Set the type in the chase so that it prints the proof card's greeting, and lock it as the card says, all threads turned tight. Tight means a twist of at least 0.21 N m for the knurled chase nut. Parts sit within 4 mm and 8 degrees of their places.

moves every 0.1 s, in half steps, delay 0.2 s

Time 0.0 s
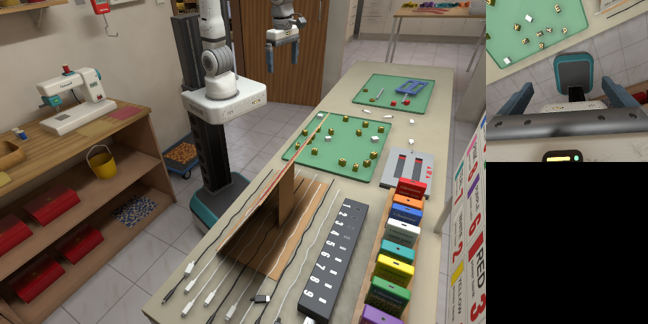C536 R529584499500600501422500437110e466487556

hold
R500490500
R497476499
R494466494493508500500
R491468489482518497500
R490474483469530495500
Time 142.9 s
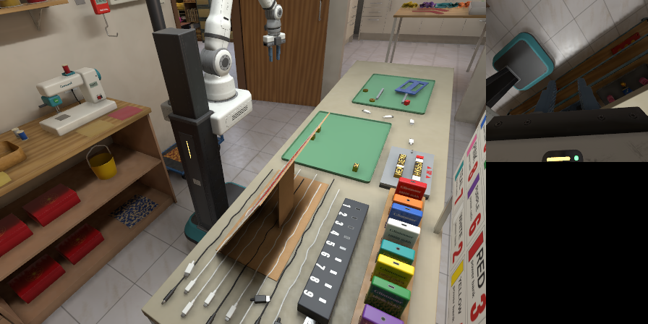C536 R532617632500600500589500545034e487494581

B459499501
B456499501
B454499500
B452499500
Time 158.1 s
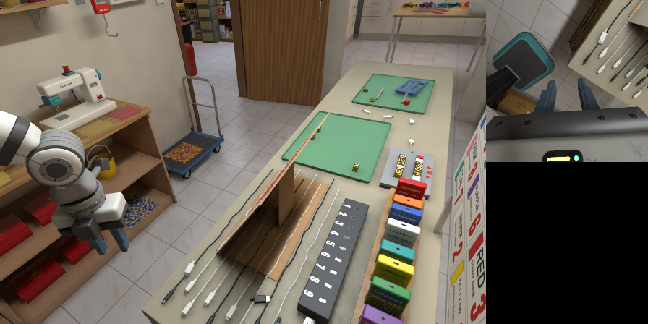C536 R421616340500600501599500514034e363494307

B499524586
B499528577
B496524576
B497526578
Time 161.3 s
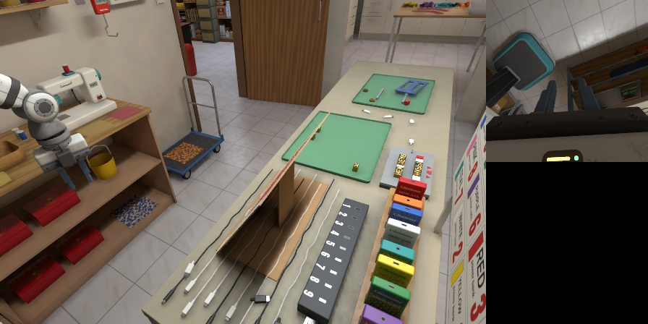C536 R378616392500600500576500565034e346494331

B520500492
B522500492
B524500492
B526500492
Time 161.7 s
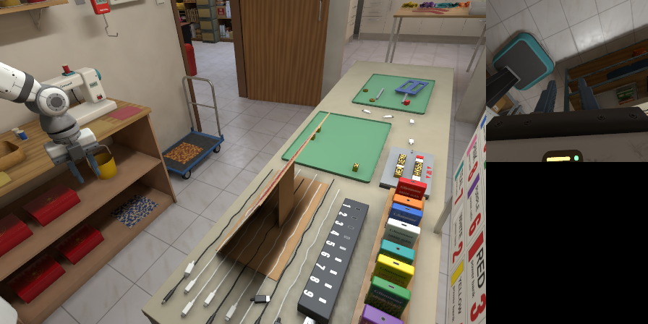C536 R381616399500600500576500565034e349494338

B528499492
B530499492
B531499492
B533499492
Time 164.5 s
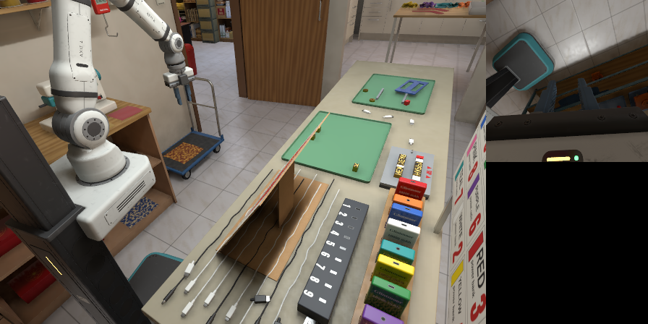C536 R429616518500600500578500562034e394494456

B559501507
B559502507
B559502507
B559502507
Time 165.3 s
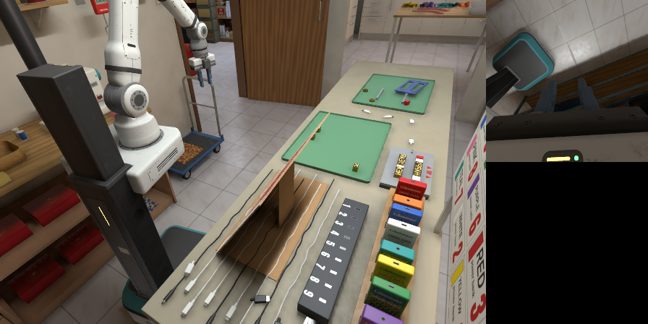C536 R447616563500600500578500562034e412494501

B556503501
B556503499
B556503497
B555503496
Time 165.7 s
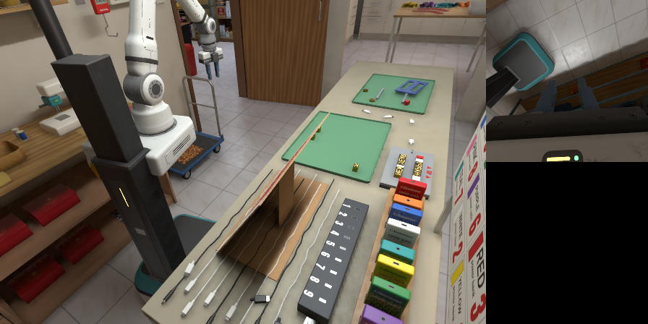C536 R454616585500600500577500564034e420494523

B553503494
B552503493
B551503492
B550503492
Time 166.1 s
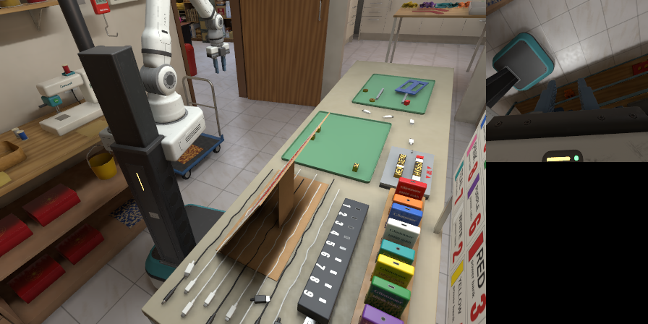C536 R461616607500600500577500564034e428494544

B549502491
B548502490
B547502490
B545501489
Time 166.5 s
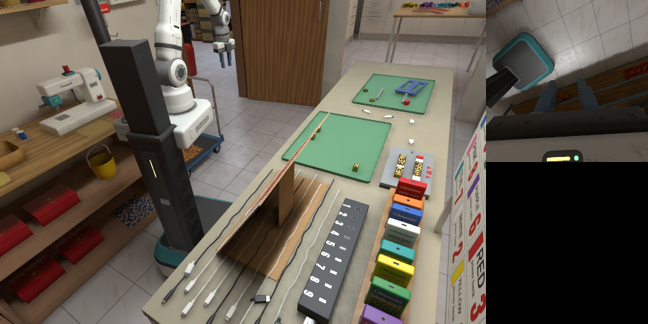C536 R468616626500600500577500564034e435494564

B544501489
B542501489
B541501489
B539500489
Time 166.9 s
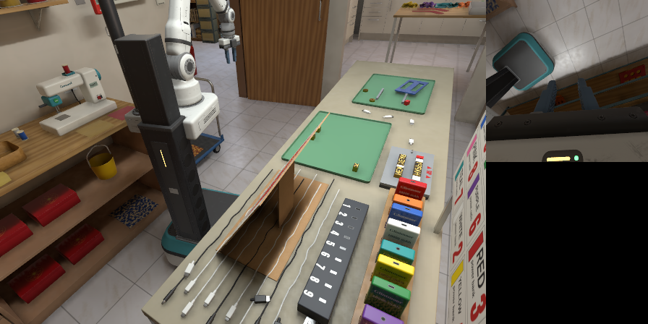C536 R474616643500600500577500564034e441494581

B537500489
B535500489
B534499489
B532499489
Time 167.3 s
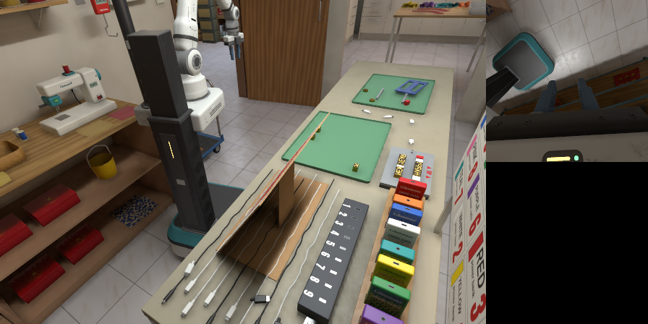C536 R479616658500600500577500564034e447494597

B530499488
B528499488
B525499488
B523498489
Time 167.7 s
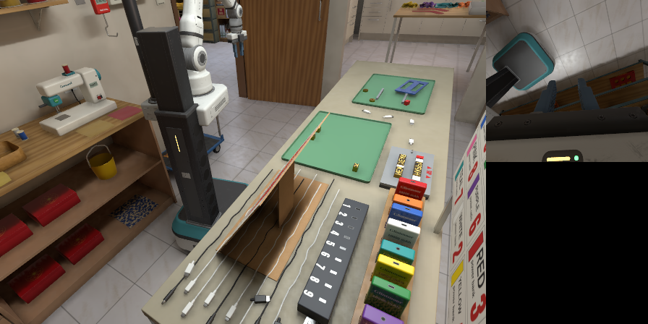C536 R484616670500600500577500564034e451494609

B522498490
B520498492
B517497494
B515497495
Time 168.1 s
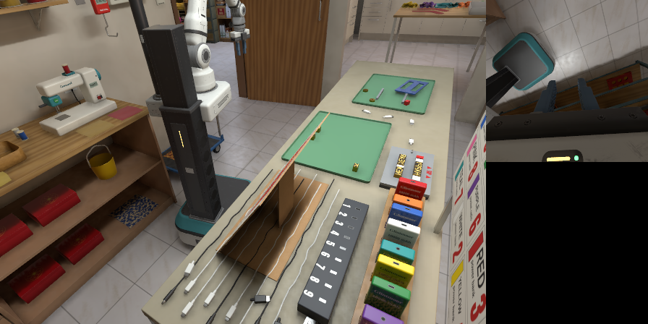C536 R488616679500600500577500563034e455494618

B513497497
B511497498
B509496499
B506496500
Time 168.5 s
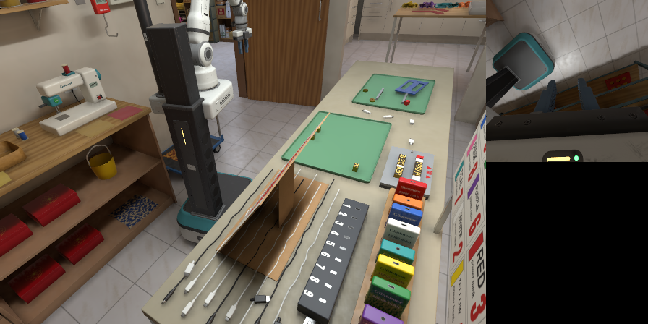C536 R491616684500600500578500563034e457494624

B504496501
hold
B503496497
B505496488
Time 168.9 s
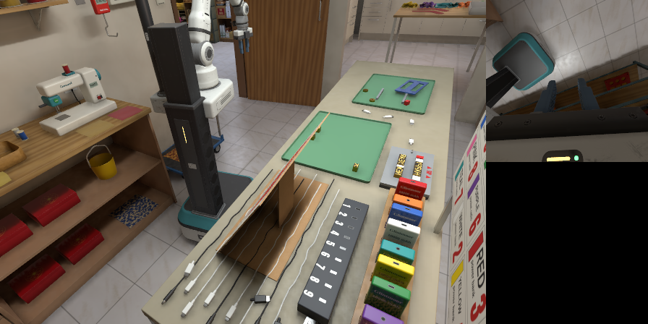C536 R492616686500600500578500563034e459494627

B509496476
R503500501 B514496463
B518495450
B522495439
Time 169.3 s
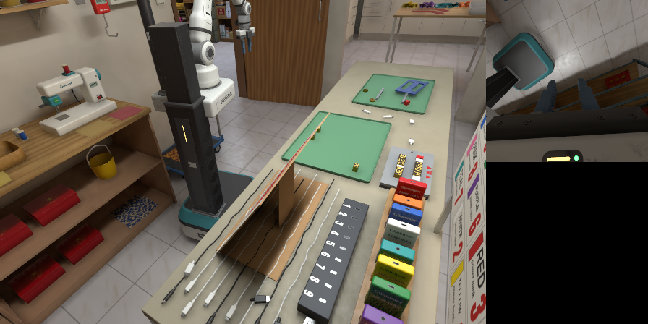C536 R497616686500600500580500560034e461494628

R502502499 B525494431
B529493423
B531492417
B532492412
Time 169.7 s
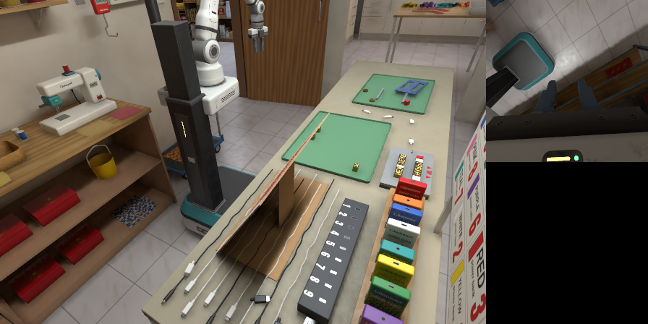C536 R517616684500600500589500546034e471494632

B534490408
B536486410
B535487409
B532488411
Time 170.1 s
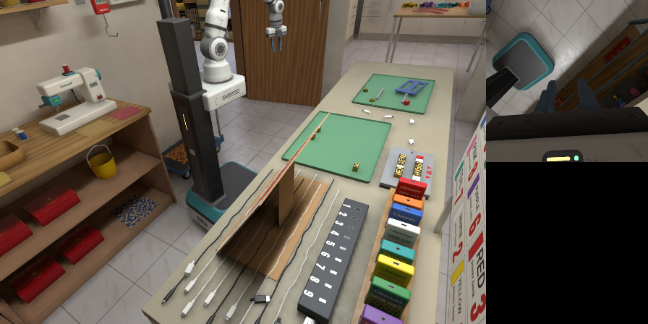C536 R544616675500600500597500525034e487494635

R493494500 B532483422
B530480429
B525481431
R489496502 B525478445
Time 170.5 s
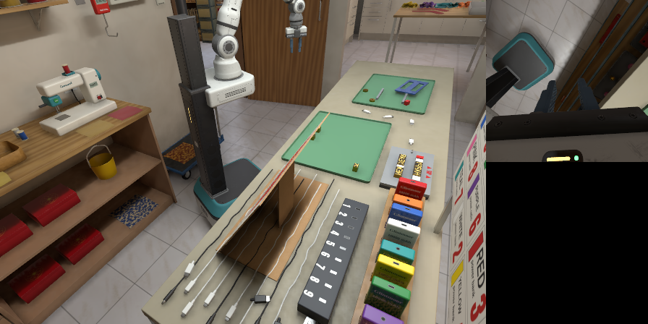C536 R570616661500600500600500501034e504494635

B523474463
B518475468
B513475478
R495496503 B509473493
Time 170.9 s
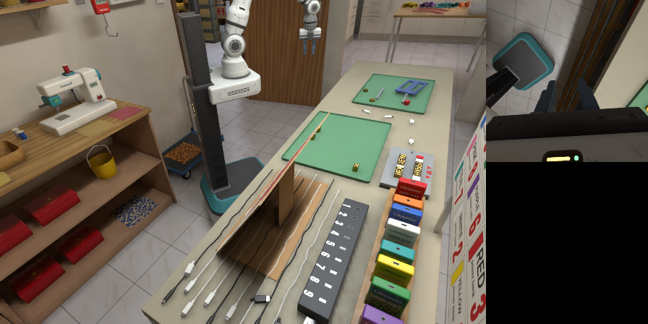C536 R584617647499600500599501484034e516494633

hold
hold
hold
R500500500
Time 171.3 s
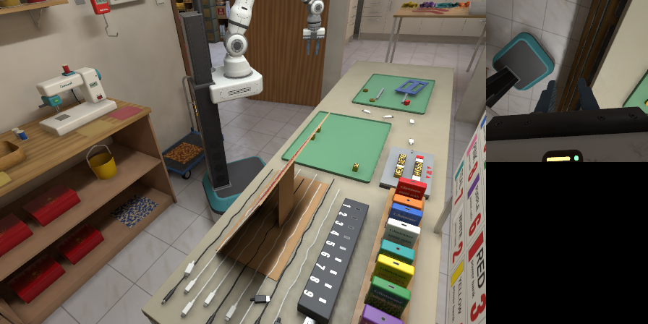C536 R586616645500600500598500481034e519494632

hold
hold
hold
hold
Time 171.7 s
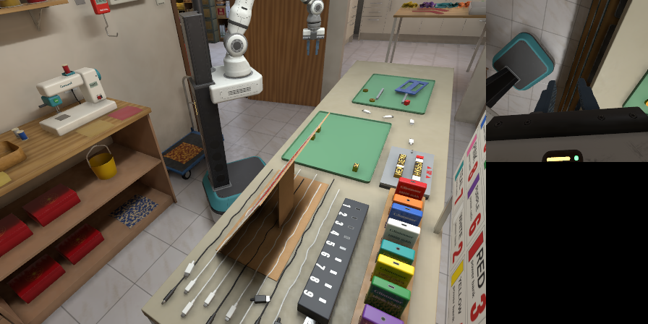C536 R586616645500600500598500481034e520494632

hold
B501500498
B504500491
B508500480
B513500466
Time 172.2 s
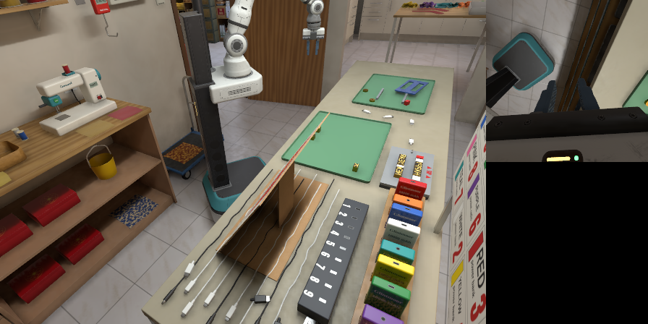C536 R586616645500600500598500481034e520494632

R502502499 B517499454
R501500497 B522499442
B525498431
B529497423
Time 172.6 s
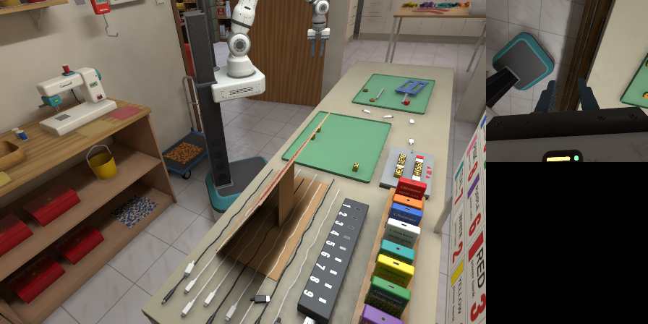C536 R593616637500600500596500473034e524494630

B530497415
B533495410
R501500497 B535493407
B535493406
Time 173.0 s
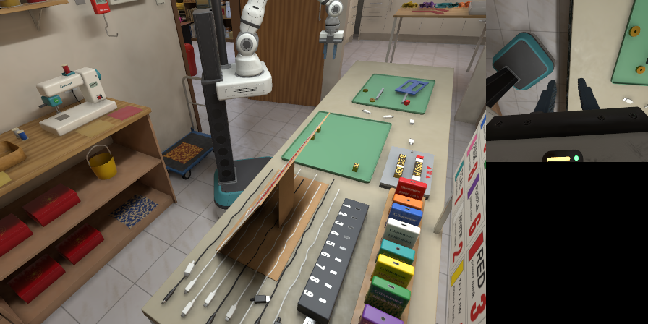C536 R605616616500600500589500455034e536494624

B534492404
B535488410
B533487413
B529488414
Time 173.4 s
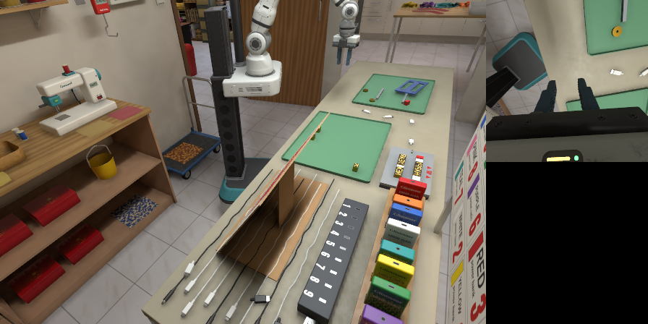C536 R614616587500600500576500435034e549494611

B528483425
B526480438
B520480441
B516478451
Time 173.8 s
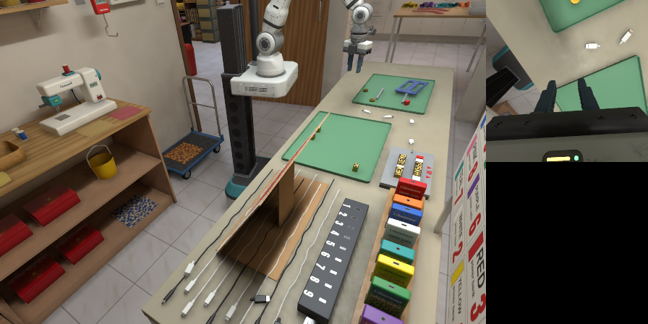C536 R618616560500600500559500419034e559494598

B513474470
B509473478
R499500503 B505473487
hold
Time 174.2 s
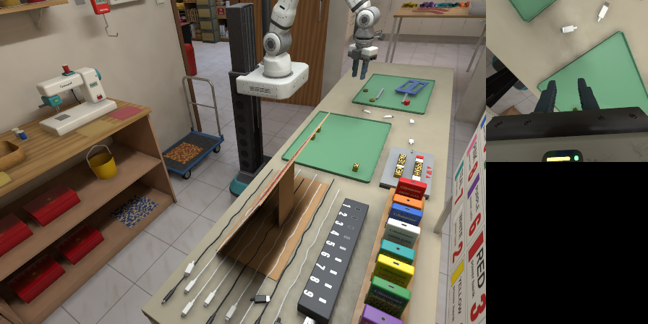C536 R616617543500600500547500411034e564494588

R501500502
hold
hold
hold
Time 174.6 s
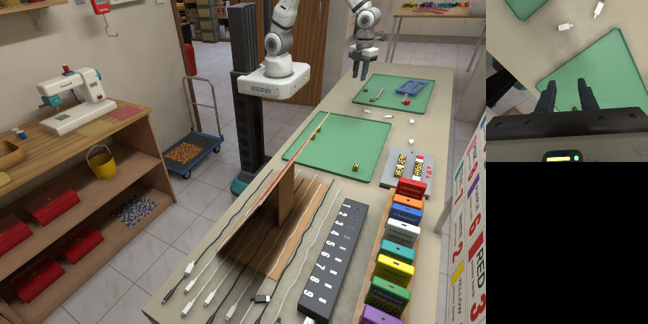C536 R616616542500600500545500411034e565494587

hold
R512500504500506500500 B500500500
R528500509500514500500
R556502516500528500500
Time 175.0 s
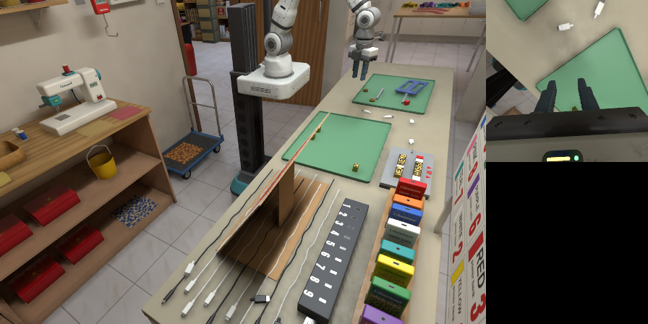C536 R616616542500600500545500411034e565494587

R579502523500540500500
R603504529500552500500
R615508534500560500500
R621514535501562497500
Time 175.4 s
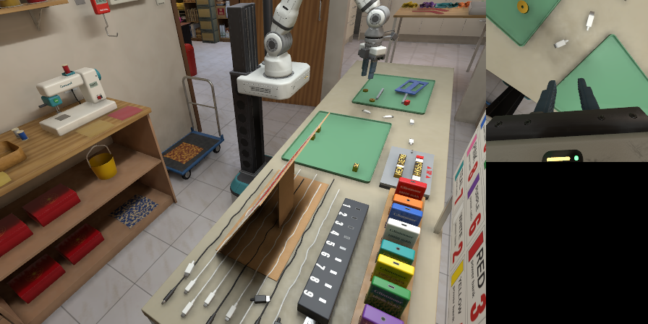C536 R628617546500600500524500403034e570496587

R621518535501562497500
R621524535501562497500
R618532534502564499500
R614544532502564499500
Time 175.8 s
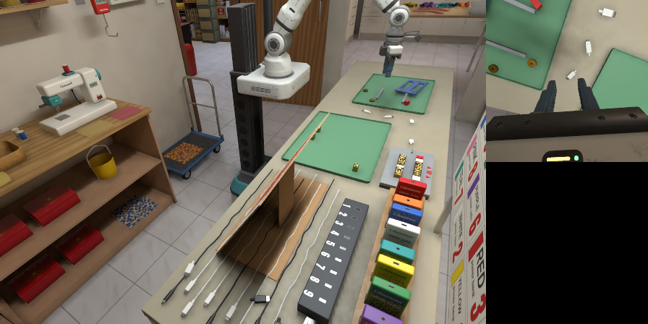C536 R653620553500600500481500402034e585503586

R609554531499564498500
R598570528499562498500
R585584526501562497500
R561592517501556497500
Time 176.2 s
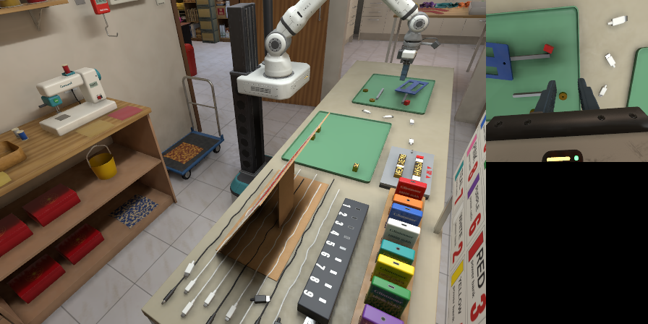C536 R676629560499600500440499420034e602516587

R537590508501548497500
R516568504499536498500
R505544501500522500500
R502518499499510498500
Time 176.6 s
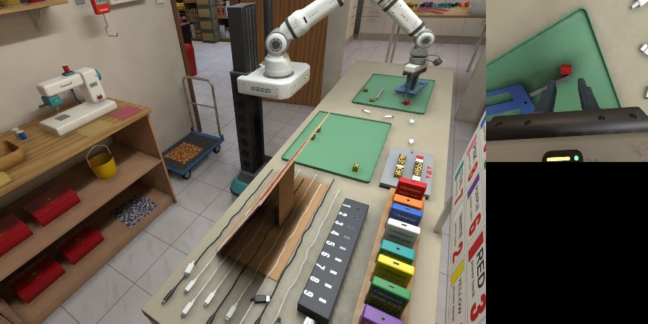C536 R687647563500600500415500448034e616531586

R499506498
hold
hold
R499520498
